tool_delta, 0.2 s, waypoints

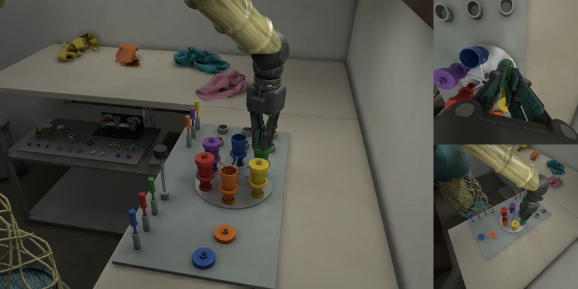R 117 492 821, 0 100 0, 84 0 -54, 11. Camera 627, 0 53 85, 100 0 0

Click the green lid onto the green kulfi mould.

R500500505500500500489
